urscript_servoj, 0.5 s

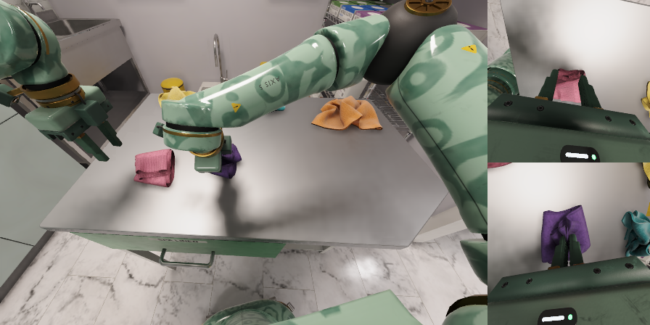R joints 124 10 -104 111 -139 103 -8, 519 -7 888, 51 -10 -86, 84 -17 52, 5. L joints 114 46 -83 100 142 -127 -10, 542 235 938, -1 0 -100, 94 -33 -1, 38. Torso joints 179. Base. Head -12 50. Camera 217 -16 1205, 63 -13 -77, -21 -98 0
servoj([2.1616, 0.1684, -1.8191, 1.9406, -2.4262, 1.7963, -0.1348]) # right
rq_move(242) # right
servoj([1.9817, 0.8059, -1.4476, 1.7368, 2.4858, -2.2112, -0.1720]) # left
rq_move(166) # left
set_torso([0.179])
set_base([0.000, 0.000, 0.0000])
set_head([-0.2094, 0.8726])

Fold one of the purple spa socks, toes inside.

servoj([2.1646, 0.1575, -1.8319, 1.9635, -2.4530, 1.8012, -0.1072]) # right
rq_move(255) # right
set_base([0.000, 0.000, 0.0002])
